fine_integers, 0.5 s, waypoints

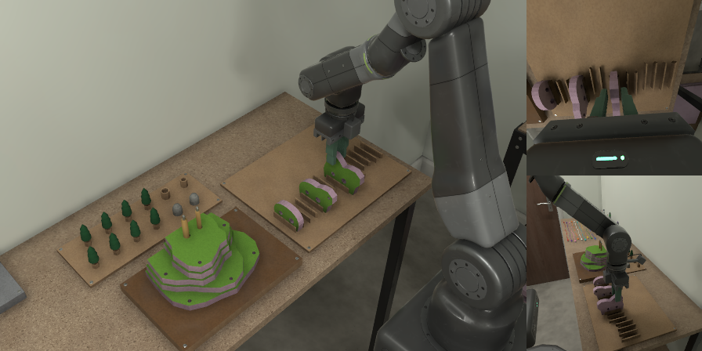R 488 -121 76, -1 0 -100, 1 -100 0, 24. Base. Camera -143 697 972, 53 -50 -68, -69 -72 -1
48770,-12060,7624,31396,145,-96,2380,0,0,0

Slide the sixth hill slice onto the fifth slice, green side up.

48770,-12060,7624,31419,5,48,1580,13,11,-7
